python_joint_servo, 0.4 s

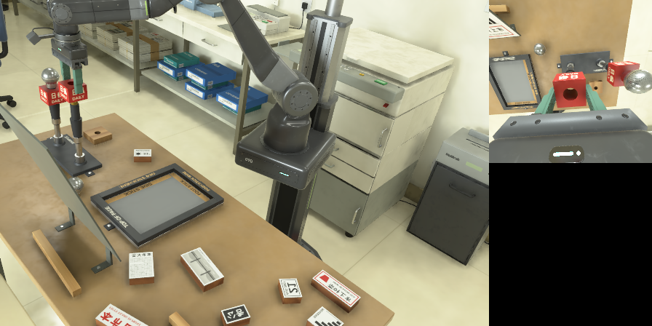R joints 45 50 46 0 83 -30, 472 -510 1074, 0 0 -100, -27 -96 0, 55. Torso joints 496. Base. Camera 1271 410 1609, -77 -35 -54, -48 87 12
arm.servo_j([0.792, 0.877, 0.808, 0.001, 1.457, -0.517])
arm.gripper.move(0.055)
torso.move(0.496)
base.move(0.000, 0.000, 0.000)

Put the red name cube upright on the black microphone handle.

arm.servo_j([0.792, 0.894, 0.841, 0.001, 1.406, -0.517])
arm.gripper.move(0.045)
